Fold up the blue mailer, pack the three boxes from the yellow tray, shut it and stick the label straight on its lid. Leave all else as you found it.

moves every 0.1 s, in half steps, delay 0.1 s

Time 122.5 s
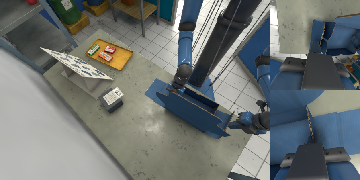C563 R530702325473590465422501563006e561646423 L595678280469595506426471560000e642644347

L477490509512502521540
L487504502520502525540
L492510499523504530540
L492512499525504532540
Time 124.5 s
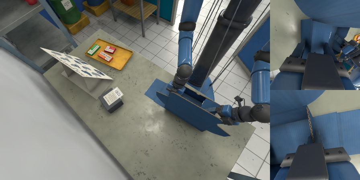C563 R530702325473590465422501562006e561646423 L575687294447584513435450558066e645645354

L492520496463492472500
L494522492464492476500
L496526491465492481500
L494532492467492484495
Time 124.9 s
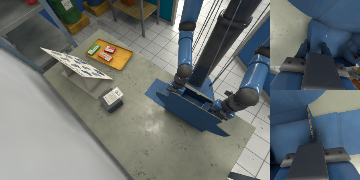C563 R530702325473590465422500562006e561646423 L576690293466593484424483563049e648646361

L495538489472494488500
L495540489478498493500
L496540491484500499500
L497534492490500500490
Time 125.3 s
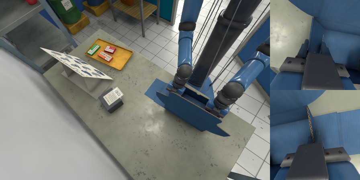C563 R530702325473590465422501563006e561646423 L576696291474589463421503562045e651646364

L505524489490500492490
L509520489489500484490
L508516490491498484490
L499514496497498492490
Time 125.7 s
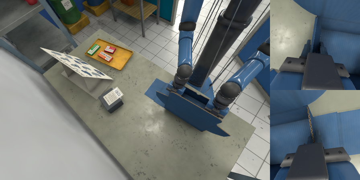C563 R530702325473590465422500562006e561646423 L578698289478587456422511562030e652646365

L498512497499498496490
L496514498498498494490
L494514499495498493490
L493514500495498493490
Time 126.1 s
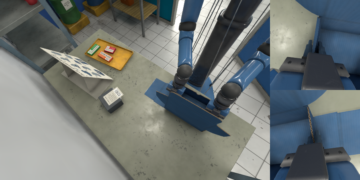C563 R530702325473590465422500562006e561646423 L579698288478588457422510562021e652646365

L493514500496498491490
L493514500493498490491
L491514501493498490491
L491514501493498490492
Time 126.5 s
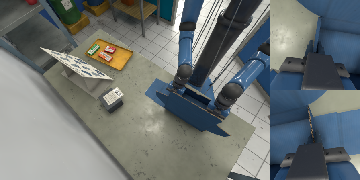C563 R530702325473590465422500562006e561646423 L579698288477588458422509562016e652646365

L492514503493498490492
L492514503494496487492
L492514503494496487492
hold
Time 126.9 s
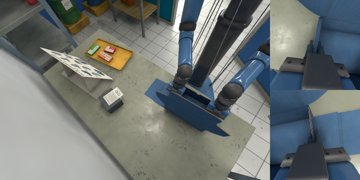C563 R530702325473590465422500562006e561646423 L579698288476588458422509562015e652646365

hold
R497526502500500500508 L497526500497498492508
L500538500499498496510
L502540499498498494507
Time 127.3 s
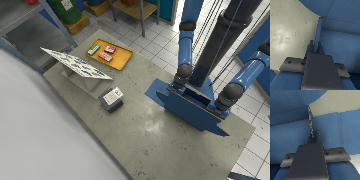C563 R530702325473590465422500563006e561646423 L578698288474588460422506562014e652646365

hold
hold
R498524501501500502508 L500524493
L501532494
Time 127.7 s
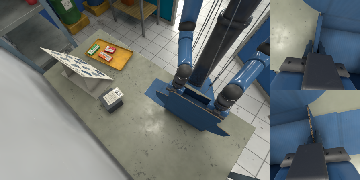C563 R530702326473590465422501563007e561646423 L579701289476589461422506563021e652646365

L504540495
L505542497
hold
hold
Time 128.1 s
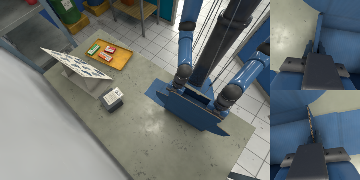C563 R530702326473590465422500563007e561646423 L579701289476589461423507563022e652646365

L504536495494496499500
L497524495499496506500
L492514496504496512500
L493510493501496512500
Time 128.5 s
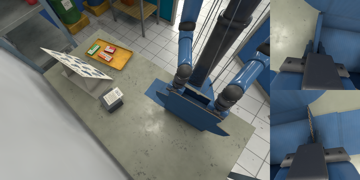C563 R530702326473590465422500562007e561646423 L578701290474590464422503563021e651646365

hold
hold
hold
L496508491493498497479
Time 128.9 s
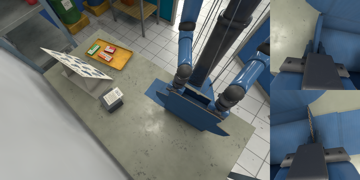C563 R530702326473590465422500562007e561646423 L578700290472589464422500562021e652646365

L495500489490500492500
L495500489486500488500
L496504491485500486500
L494504495491500491500
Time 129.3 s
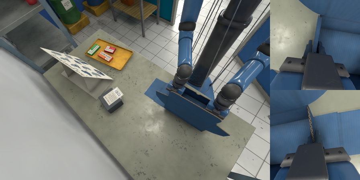C563 R530702326472590466422500562007e561646424 L579700288478588458422509562017e652646365

L493506497491498491500
hold
hold
hold
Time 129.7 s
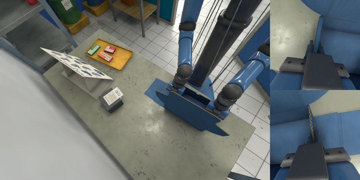C563 R530702326472590466422500562007e561646424 L578699288476588460422507562014e652646365

R500524500500500500507 L498522497493500493507
L502534496495500496500
L503540498494500495500
L506548498493498493507
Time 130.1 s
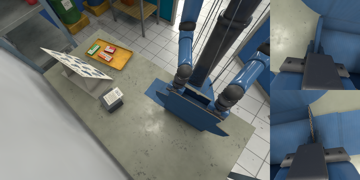C563 R530702326472590466422500562007e561646423 L578700289473588462422504563013e651646365

L506548498494498492507
R500524500500500500500 L506546498495500493510
L506544498495500493506
hold
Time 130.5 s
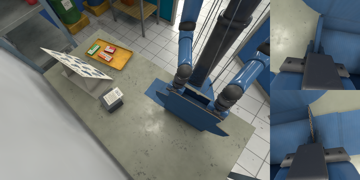C563 R530702326472590465422500563007e561646423 L578700288474588460422506563015e651646365

hold
L503538498
L502538496493498500500
hold
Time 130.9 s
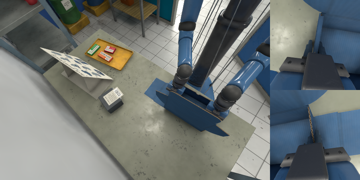C563 R530702326472590465422500563007e561646423 L579701289477589462423508563021e651646364

hold
hold
hold
L500534497493498505500
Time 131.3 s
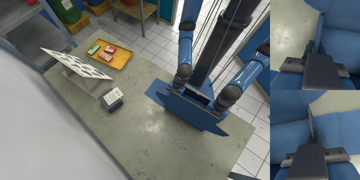C563 R530702326472590465422500563007e561646423 L579701289478590462423508563021e651646364

L496522498500498510500
L490512497503498515500
L491508494499498513500
L493510493496498508500
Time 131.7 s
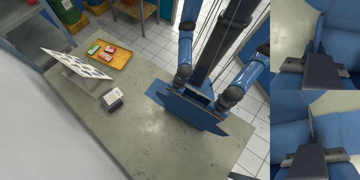C563 R530702326472590465422500563007e561646423 L578701289473590465423501563021e651646364

L495512493
hold
R500522500 L498512494498498501497
R500514500 L498508494
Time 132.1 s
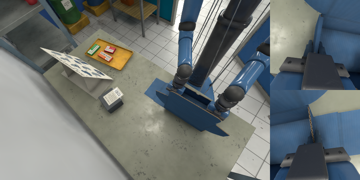C563 R530702326472590465422500563007e561646423 L577701289471589464422500563021e652646365

R498504501 L497504495
R494502502 L490504497
R485502503 L483504500498500501497
R470502509 L469506505
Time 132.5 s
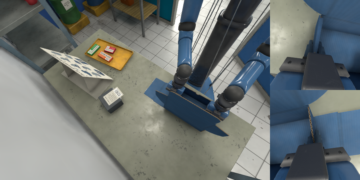C563 R529702326473590466422500563007e561646424 L577700289471589464422500562016e652646365

R456502511 L455506509498500501497
R444502515 L442506514
R434502517500502500500 L431506517500502500497
R432502518 L428506519
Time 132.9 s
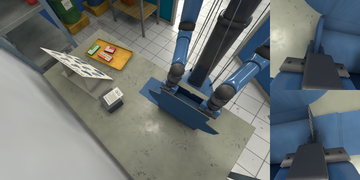C563 R519702329472590466422500563007e561646424 L566700291471588463422500563014e648646362

R437502518 L432506518
R446502514 L444506515
R458502510500502500500 L456506511
R475502506 L471506508
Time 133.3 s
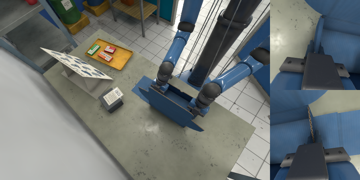C563 R506702333472590466422500563007e560646423 L553700295471588463422501563014e640645357

R488502504 L483506504
R496502501
L496506501
hold
hold
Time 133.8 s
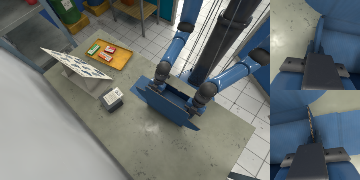C563 R503702334472590466423500564007e560646422 L550700296471588464423500563014e637645356

R499500498500500500490 L497508500500502500493
R499498498500500500527 L497508500500502500493
R500496497 L497510500500500500493
hold
hold
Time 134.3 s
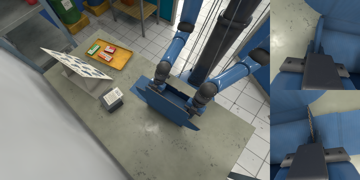C563 R503702334472590466423500564007e560646422 L550700296470588464423500564013e637645356

hold
hold
R497500500
R498486501
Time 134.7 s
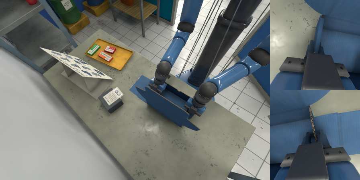C563 R503702333472590466423500564034e560646422 L550700296471588464423501564013e637645356

R502468503
R505440507500500500500
R506418508
R504422509
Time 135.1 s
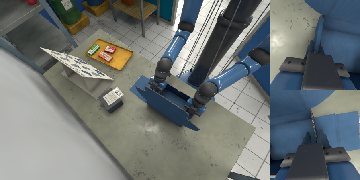C563 R504694334472590466423500564034e560646423 L550700296471588464423501564013e637645356

R498440511503500498466
R482466520507500493500
R466488531514500488500
R446506552522500482500
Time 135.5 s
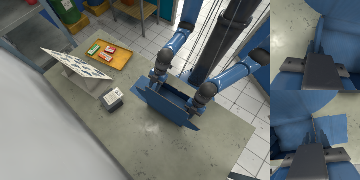C563 R503680338474591468423500564034e559646422 L550700296471588464423501564013e637645356

R429516567527500479500
R425530570526500482500
R422542567523502484500
R423550564520502486500
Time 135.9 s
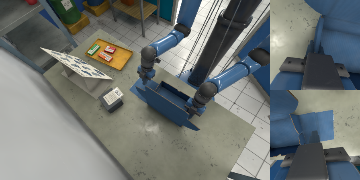C563 R490683351487598484423500563000e552645415 L550700296471588464423501564013e637645356

R425552560519500489500
R438552551516500491500
R452550539513500494500
R473550521508500497500
